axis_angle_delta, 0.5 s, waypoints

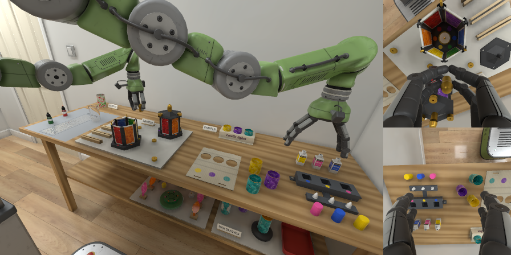R 413 -719 232, 0 0 -100, 0 100 0, 126, tips 18 -74 147, 18 74 147, -18 74 147, -18 -74 147. L 522 27 187, 1 -1 -100, 54 84 0, 0, tips 19 9 143, 18 -5 142, -18 -17 146, -18 16 146. Base. Camera -152 -526 499, 84 32 -44, 37 -93 4

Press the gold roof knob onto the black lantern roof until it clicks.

right position: 0.0 0.0 0.0; rotation: -0.86 -0.51 0.06 0.1
left position: 4.5 13.8 -1.4; rotation: 0.03 0.01 -1.00 30.5; thumb: 0.0 0.0 0.0; index: 0.0 0.0 0.0; middle: 0.0 1.2 -0.5; ring: 0.0 -1.2 -0.5
base: 0.0 0.0 0.0
